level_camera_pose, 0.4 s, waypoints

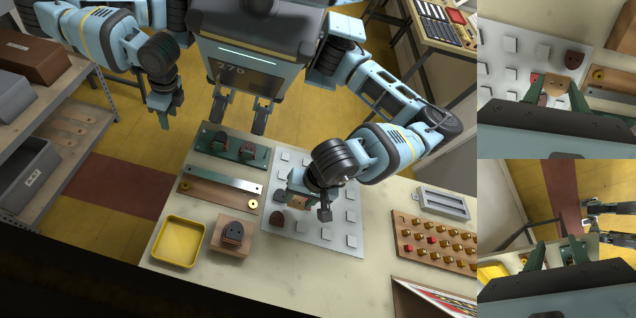R -123 540 462, 0 100 0, 23 0 97, 46. L 247 570 244, 1 100 0, -97 1 24, 48. Base. Camera 650, 13 84 53, 99 -15 0
R469635365500600500523500597046 L562643311501600500403501524048 B500500500

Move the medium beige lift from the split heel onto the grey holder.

L569653299501600500403501524040
